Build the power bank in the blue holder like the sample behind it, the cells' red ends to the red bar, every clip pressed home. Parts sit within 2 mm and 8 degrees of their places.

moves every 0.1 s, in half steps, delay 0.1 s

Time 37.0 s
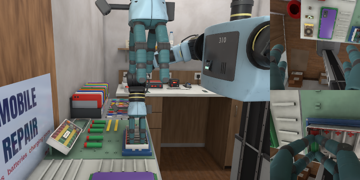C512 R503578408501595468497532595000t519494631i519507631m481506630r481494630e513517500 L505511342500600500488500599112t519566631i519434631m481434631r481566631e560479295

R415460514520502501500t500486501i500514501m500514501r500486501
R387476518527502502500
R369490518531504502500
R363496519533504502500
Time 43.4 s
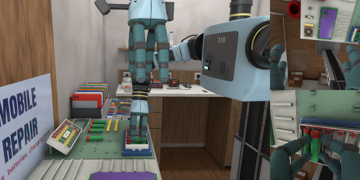C512 R503578412495594466492534594012t519488631i519516631m481514631r481486631e516515506 L505511343500600500488500599112t519566631i519434631m481434631r481566631e561479295

R500502502
Rt500507498i500486495m500488495r500511496
Rt500502499i500495498m500496498r500504498
Rt500499500i500501500m500501500r500499500
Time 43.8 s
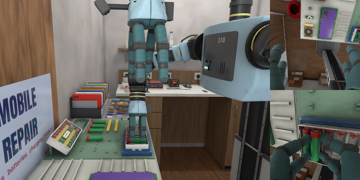C512 R503578412500594466493534594012t519487631i519516631m481514631r481486631e516515506 L505511342500600500488500599112t519566631i519434631m481434631r481566631e561479295

Rt500497500i500503500m500503500r500497500
Rt500497500i500503500m500503500r500497500
hold
Rt500498500i500501500
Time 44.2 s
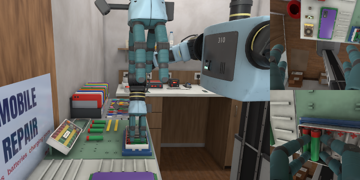C512 R503578412500594466493534594017t519484631i519518631m481517631r481483631e516515506 L505511342500600500488500599112t519566631i519434631m481434631r481566631e561479295

Rt500498500
Ri500499500r500499500
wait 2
R500498500506500499500t500505500i500494500m500495500r500504500
R500494500512500500500
R502492498524502501500t500505500i500494500r500504500
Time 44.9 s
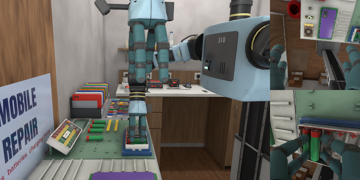C512 R503578412500594466493534594018t519483631i519518631m481518631r481482631e516515505 L505511343500600500488500599112t519566631i519434631m481434631r481566631e561479295

R501488496532504500500t500505500i500500499m500495500r500504500
R501486494540504498500t500505500i500501499m500495500r500505500
R501486494542504498500t499500500m500499500
R501488496536502499500t500498500m500501500r500505500
